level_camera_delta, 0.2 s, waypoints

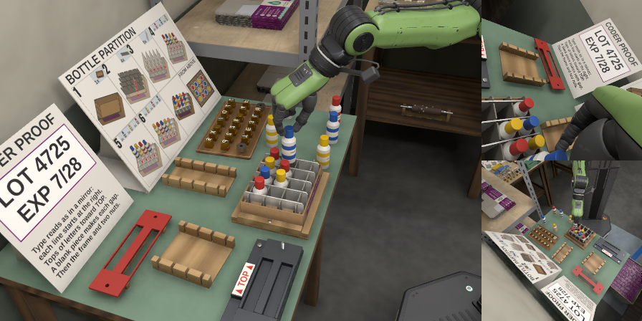R 70 534 771, -8 98 19, -94 -1 -35, 6, tips 15 33 124, 16 62 125, 6 45 63, -10 43 56. Base. Camera 688, -3 62 78, 100 5 0

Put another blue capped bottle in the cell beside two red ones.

R500501499500500500494t501511497i501490497m500500500r500500500 B500500500
